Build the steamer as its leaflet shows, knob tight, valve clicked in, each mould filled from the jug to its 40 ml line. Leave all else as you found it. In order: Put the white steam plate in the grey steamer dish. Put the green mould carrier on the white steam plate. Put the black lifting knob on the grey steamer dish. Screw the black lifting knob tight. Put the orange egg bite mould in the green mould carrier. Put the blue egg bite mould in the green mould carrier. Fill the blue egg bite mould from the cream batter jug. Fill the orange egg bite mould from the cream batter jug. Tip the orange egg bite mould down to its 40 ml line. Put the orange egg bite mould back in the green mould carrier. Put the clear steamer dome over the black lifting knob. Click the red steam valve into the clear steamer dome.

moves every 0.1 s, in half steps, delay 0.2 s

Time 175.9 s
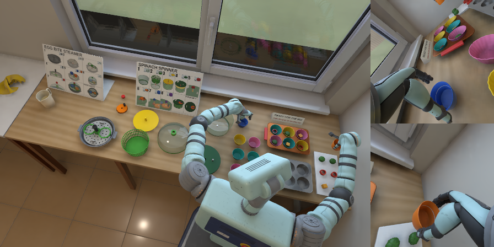C559 R723800392500600500583500556058t513505604i518576605m503575605e678768309 L601825445500600500405500468079t513507604i518416606m503414605e522761396

L497512497
hold
hold
Lt500495500i500501499m500505500
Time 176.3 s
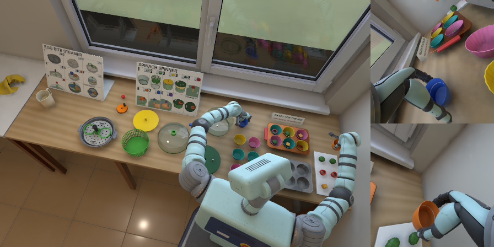C559 R723800392500600500583500556058t513505604i518576605m503575605e678768309 L601830445500600500405500468079t513507604i518416606m503414605e523763396

Li500501499
Lt500495500i500501499m500505500
Lt500496500i500499499m500505500
Lt500495500i500497499m500505500
Li500496498m500505500
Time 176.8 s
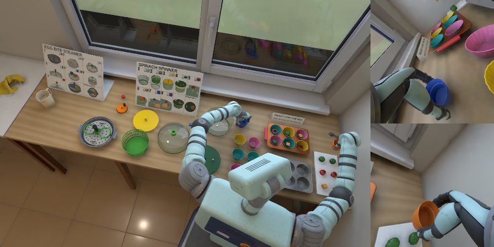C559 R723800392500600500583500556058t513505604i518576605m503575605e678768309 L600830445500600500405500468069t513502605i517420607m503419605e523763396

Lt500501500i500492498m500505500
Lm500505500
Lt500497500i500495499m500501500
Lt500490501i500502501
